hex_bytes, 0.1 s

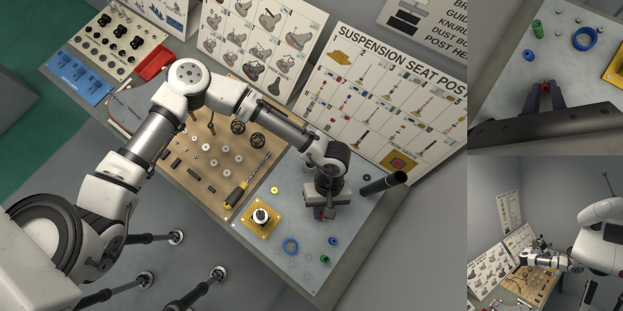R 180 761 63, 4 88 -47, -100 1 -6, 20. Base. Camera 790, -9 95 31, 100 9 0

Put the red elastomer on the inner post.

846826777800800800FEF800800800
